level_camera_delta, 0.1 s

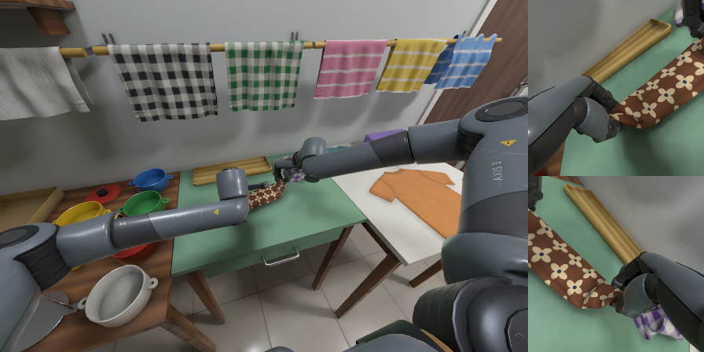R 75 490 543, -2 100 -1, -62 -1 79, 0, tips 18 43 121, 25 59 124, 6 58 123, -14 42 56. L -106 487 430, -1 100 2, 40 3 -92, 3, tips 18 -40 122, 25 -59 124, 6 -59 124, -14 -43 56. Base. Head -17 40. Camera 1318, 0 64 77, 100 0 0

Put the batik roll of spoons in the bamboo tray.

R498493501501501500500t501512495i499492497m500495498r500499501 L498493503501500500497t501483493i499510496m500508496r500500500 B500500500
